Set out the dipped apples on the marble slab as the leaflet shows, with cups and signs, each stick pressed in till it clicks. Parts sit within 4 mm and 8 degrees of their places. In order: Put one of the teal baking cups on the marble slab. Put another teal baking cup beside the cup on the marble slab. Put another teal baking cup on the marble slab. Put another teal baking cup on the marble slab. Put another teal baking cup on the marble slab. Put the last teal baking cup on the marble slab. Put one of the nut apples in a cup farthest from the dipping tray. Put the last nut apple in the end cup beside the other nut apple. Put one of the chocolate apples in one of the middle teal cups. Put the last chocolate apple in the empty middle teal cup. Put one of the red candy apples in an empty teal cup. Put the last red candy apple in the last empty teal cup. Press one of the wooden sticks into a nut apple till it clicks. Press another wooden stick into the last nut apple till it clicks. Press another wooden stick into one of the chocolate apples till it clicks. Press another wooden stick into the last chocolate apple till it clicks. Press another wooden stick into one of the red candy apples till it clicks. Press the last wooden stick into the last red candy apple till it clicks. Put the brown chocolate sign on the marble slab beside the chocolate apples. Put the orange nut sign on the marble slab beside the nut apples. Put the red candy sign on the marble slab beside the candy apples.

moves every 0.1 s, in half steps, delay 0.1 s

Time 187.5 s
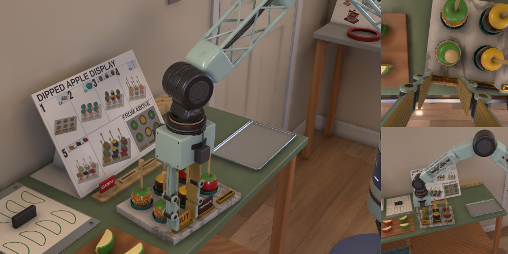C528 R504715547499600500566501575055e587567602

hold
hold
hold
hold
hold
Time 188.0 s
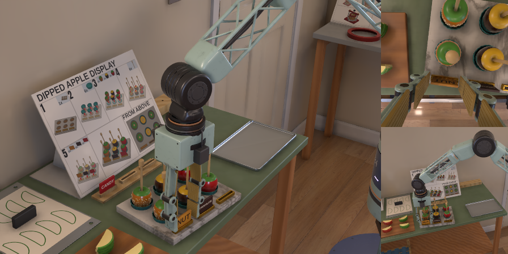C528 R504715547500600500566500575066e587567602

hold
hold
hold
hold
hold
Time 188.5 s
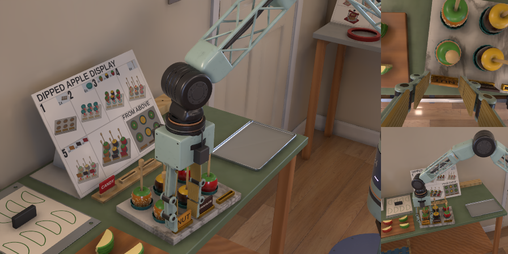C528 R504715547500600500566500575066e587567602

hold
hold
R500474500
R495448505
R473434521500498500500
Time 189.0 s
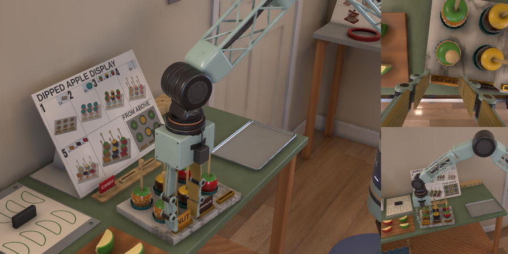C528 R503711547500600500566500575066e588565603

R449448540500496500500
R429470556500494500500
R423488563
R419502565500496498500
R419506565500496500500
